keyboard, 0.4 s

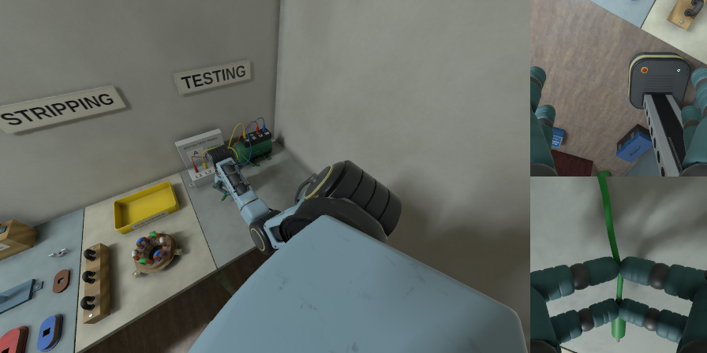R -155 634 457, 0 100 4, 92 2 -39, 0, tips 19 -7 108, 19 8 108, -19 7 107, -19 -7 107. L -520 372 -106, 0 100 0, 55 0 84, 112, tips 19 66 131, 19 -66 131, -19 -66 131, -19 66 131. Base. Head -57 49. Camera 663, 0 76 65, 100 0 0

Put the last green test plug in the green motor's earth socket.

R> d13 r32 w24 i13 q8 j2
